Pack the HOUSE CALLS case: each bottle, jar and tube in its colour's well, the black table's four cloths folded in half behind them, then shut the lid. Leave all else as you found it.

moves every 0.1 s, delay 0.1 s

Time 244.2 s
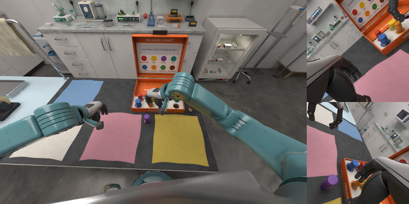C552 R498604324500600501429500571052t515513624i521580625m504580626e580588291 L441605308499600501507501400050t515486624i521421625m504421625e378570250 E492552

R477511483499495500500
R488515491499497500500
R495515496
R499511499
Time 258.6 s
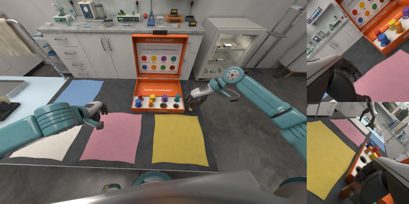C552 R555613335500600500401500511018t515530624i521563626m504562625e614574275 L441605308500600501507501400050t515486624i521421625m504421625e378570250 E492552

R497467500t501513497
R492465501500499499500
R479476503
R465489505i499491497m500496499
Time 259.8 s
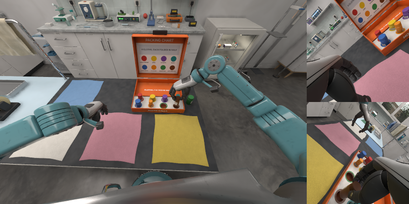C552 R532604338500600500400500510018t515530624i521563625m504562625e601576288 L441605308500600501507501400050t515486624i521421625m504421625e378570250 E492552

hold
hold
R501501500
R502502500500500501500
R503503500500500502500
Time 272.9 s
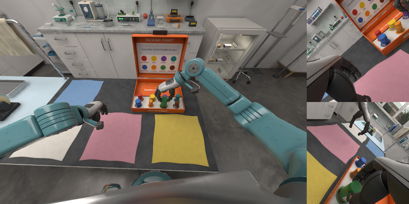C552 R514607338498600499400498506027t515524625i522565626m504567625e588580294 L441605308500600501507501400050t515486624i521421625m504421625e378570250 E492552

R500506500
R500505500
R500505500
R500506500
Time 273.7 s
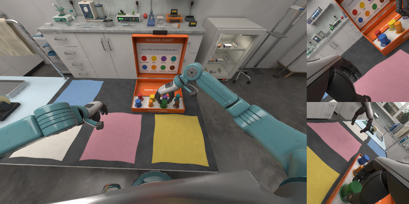C552 R514612338498600499400498506027t515524625i522565626m504567625e588582292 L441605308500600501507501400050t515486624i521421625m504421625e378570250 E492552

R500505500
R500506500
R500506500
R500504500
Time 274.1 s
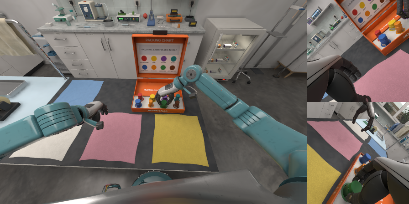C552 R514615338498600499400498506027t515524625i522565626m504567625e588582292 L441605308500600501507501400050t515486624i521421625m504421625e378570250 E492552

R500502500
hold
R500500500
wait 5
Rt502512497i499491498
Rt501505499i500497499m500499499
Rt500499500i500501500m500501500
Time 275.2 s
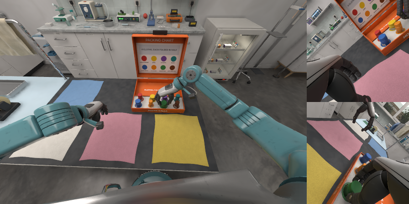C552 R514615339498600499400498506027t515524625i521566626m504567625e588583291 L441605308500600501507501400050t515486624i521421625m504421625e378570250 E492552

Rt500499500i500501500
Rt500498500i500502500m500502500
Rt500498500i500502500m500503500
Rt500495500i500506500m500505500
Rt500494499i500508499m500507500
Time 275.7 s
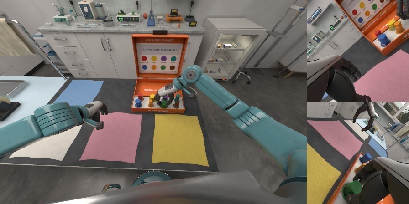C552 R514615338498600499400498506033t515521625i522569626m504570625e588583291 L441605308500600501507501400050t515486624i521421625m504421625e378570250 E492552

Rt500497499
Rt500499500
hold
hold
R500496500t500499500i499501500m500501500 L501500500t500496500i500501500m500501500
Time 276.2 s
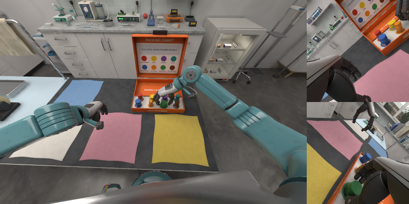C552 R514615338498600499400498506044t515517624i522576625m504576625e588583291 L441605308500600501507501400050t515486624i521421625m504421625e378570250 E492552

R500491500 L502500500t501492500i500504500m500502500
R500483500 L503500500t500497500i500501500m500501500
R500476499 L505501499500499500500t500501500m500501500
R500473497500503500500 L507501499i500499500
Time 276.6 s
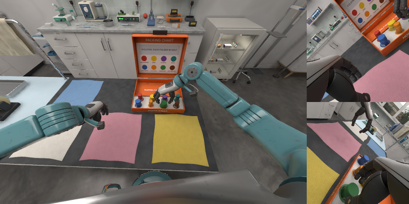C552 R514610338498600499400498507045t515516624i521577625m504577625e588581292 L442605308500600501508501400043t515481624i521423625m504422625e379570251 E492552

R499476495500507500500 L509501499500499500500
R499485492500512500500 L510501499
R499495489500515500500 L510502499500499500500
R499500487500516500500 L509502499
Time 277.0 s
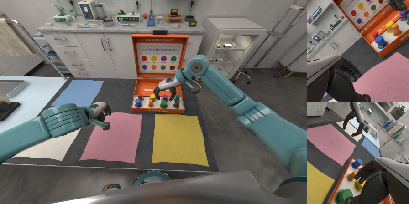C552 R514602336498600500402499519045t515516624i521577625m504577625e590579293 L446606307500600501509501400046t515483624i521423625m504423625e382573254 E492552

R499500488500516500500 L509501499500499500500
R499499488499516500500 L509501499
R498499488499516500500 L510502499500499500500
R498500488500516500500 L509502499
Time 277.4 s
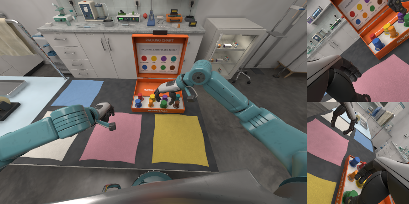C552 R514602331498600499409499542045t515516624i521577625m504577625e593582289 L450606307500600501510501401046t515483624i521423625m504423625e385575257 E492552

R499500487500516499500 L510501499500499500500
R499500487500517499500 L509501499499498500500
R498500488500517500500 L510502500
R498499488500516500500 L509502500500499500500
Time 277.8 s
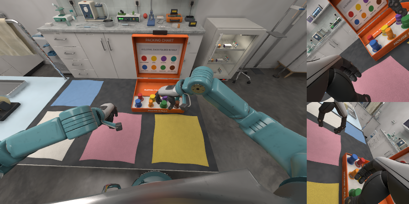C552 R513602325499600500422499563045t515516624i521577625m504577625e593584287 L454607307500600500513500401046t515483624i521423625m504423625e389578260 E492552

R499499488500516500500 L509502499
R499500488500516499500 L509503499500499500500
R499502488500516499500 L509503500
R499506490500516500500 L508504500
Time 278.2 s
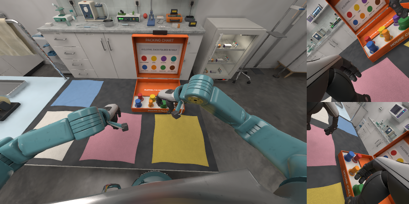C552 R512601320499600500439499579045t515516624i521577625m504577625e590588285 L458608306500600500514500401046t515483624i521423625m504423625e393580262 E492552

R499510491500516500500 L508505500
R499512493500516499500 L508505500
R499514493499516499500 L508505501
R499515494499516500500 L507505501
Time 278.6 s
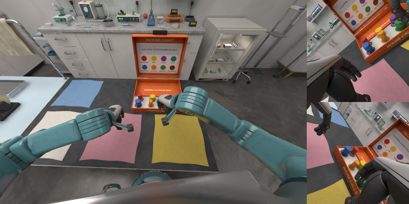C552 R512606317500600500460500592045t515516624i521577625m504577625e586592283 L461610307499600500514500401046t515483624i521423625m504423625e396582264 E492552

R499514494500516500500 L507505501
R499511495501514500500 L506505501
R499509495500511500500 L505504500
R500507497500507500500 L504503500
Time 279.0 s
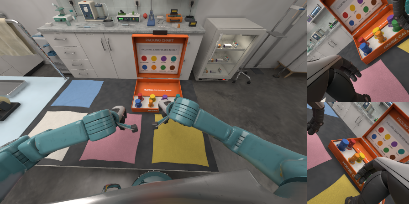C552 R512611314499600500481500598045t515516624i521577625m504577625e581597279 L464612307499600500514500401046t515483624i521423625m504423625e399584265 E492552

R500504498500504499500
R500502499
L500500500
Le499497502
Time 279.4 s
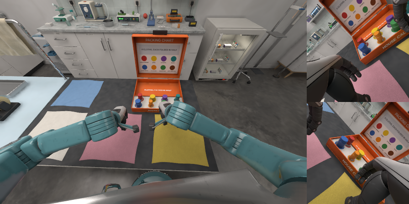C552 R512613314500600500486500599045t515516624i521577625m504577625e579598278 L465613307500600500514500401046t515483624i521423625m504423625e400584265 E492552

hold
hold
B499499499
B495492492
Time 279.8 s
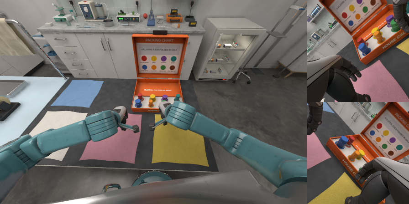C552 R512613314500600500486500599045t515516624i521577625m504577625e579598278 L465613307500600500514500401046t515483624i521423625m504423625e400584265 E492552

B488480481
L503499500500500500500 B480467469
R503500499500500501500 L503499499 B474459460
B473457458
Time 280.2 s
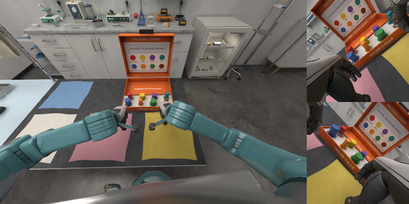C552 R512613314500600500486500599045t515516624i521577625m504577625e576598280 L465613307500600500514500401046t515483624i521423625m504423625e396583264 E492552

B476462463
B482472472
B490485485
hold
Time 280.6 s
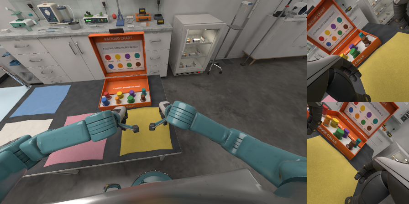C552 R511613314499600500486500599045t515516624i521577625m504577625e577599279 L464612307499600500514500401046t515483624i521423625m504423625e397584265 E492552

L498501501
hold
hold
hold
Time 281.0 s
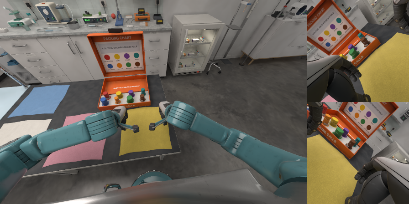C552 R512613314500600500486500599045t515516624i521577625m504577625e579599278 L465613307500600500514500401046t515483624i521423625m504423625e400584265 E492552

hold
R500501500 L500502500
R500509499 L500509500
R500517499 L499517500
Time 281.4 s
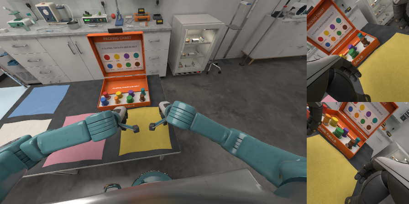C552 R512613314500600500486500599045t515516624i521577625m504577625e579599278 L465613307500600500514500401046t515483624i521423625m504423625e399584265 E492552

R500521499 L499520500
R500521499 L500521500
R500521499 L500521500
R500519499 L499520500
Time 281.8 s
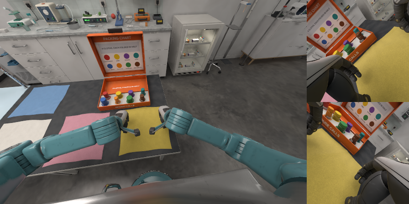C552 R512622313500600500486500599045t515516624i521577625m504577625e582600274 L465622307500600500514500401046t515483624i521423625m504423625e399586262 E492552

R500512499 L499513500
R500505499
L500500500
hold
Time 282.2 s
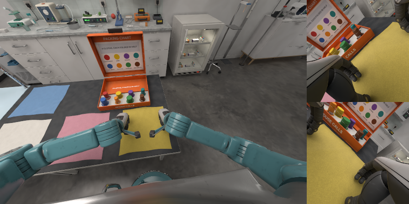C552 R512626313500600500486500599045t515516624i521577625m504577625e583601271 L464626307500600500514500401046t515483624i521423625m504423625e399588260 E492552

hold
R500501500 L500501500
R500502500 L500503500
R500503500 L500504500
R500504500 L500504500
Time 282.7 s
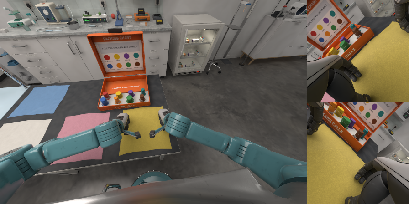C552 R512627313500600500486500599045t515516624i521577625m504577625e583601271 L465627307500600500514500401046t515483624i521423625m504423625e399588259 E492552

R500504500 L500504500
R500504500
Rm501501500
Lm501499501
hold
R500503500m500501501
Rm500501501
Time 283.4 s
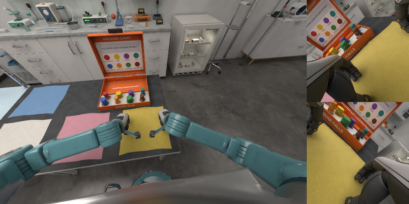C552 R512627313500600500486500599046t515516624i521577625m504577625e583601271 L464627307500600500514501401046t515484624i521423625m504423625e399588259 E492552

Ri501501501 Li499499501
hold
Lm500498501
Rt500501500i500501500
L500504499500500500500t501500500i500499500
R500503500500500500500 L500504499501500500500
hold
Rm500502501 L500503500i500499499
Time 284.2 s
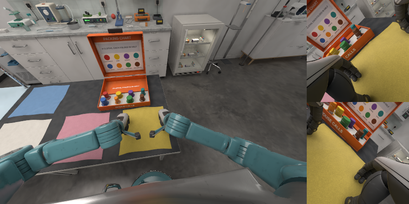C552 R512627313500600501486499599046t515516624i521577626m504577625e583601271 L465627307500600502514502401046t515484624i521423626m504423626e398588259 E492552

Li500500499
Lm500498500
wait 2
Rt500505500i500495500m500495500 Lt501495500i500504500m500505500
hold
Ri500495500m500495500 L500504500i500504500m500505500
Rt500505500i500494500m500499500 Li500504501m500506500
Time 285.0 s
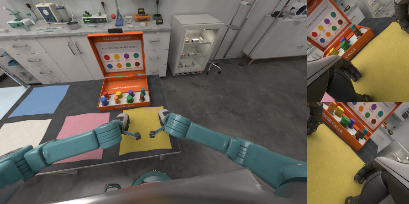C552 R512627313499600501486499599043t515517624i521574626m504576626e583601271 L465627307500600502514502401043t515483624i521426625m504424626e398588259 E492552

Rt500501500i500494500 L500503500m500506500
Ri500494500 Lt501495500i500504500
Ri500494500 Lt500495500i500507499m500501499
Ri500494500 L500504499t500495500
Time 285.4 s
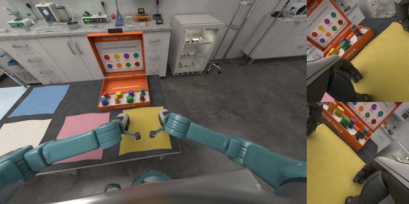C552 R512627313499600501486499599039t515517625i521568626m504575626e583601271 L465627307500600502514502401038t515482624i521430626m504427626e399588259 E492552

Rt500501500i500493500 Lt500494500i500505500
R500504499500500499500t501507499i500494498m500497499 Lt501499500i500504500
Rt501517497i500488496m500493498 L499503501i500504500
Rt502526493i499482493m500490497 Li500504500
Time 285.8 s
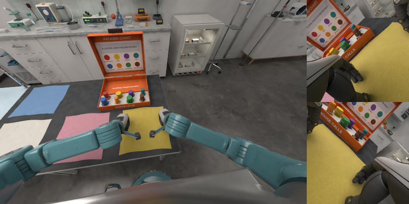C552 R512627313499600502486498599036t515518624i521565627m504574625e583601271 L465627307500600501514501401033t514480625i521437625m504428625e399588259 E492552

Rt502526493i499484494m500492498 Li500504500
Rt502519495i499490497m500494499 Li500504500
Ri500493498m500495499 Li500505500
Rt499490505i501506504m500500503 Li500505500
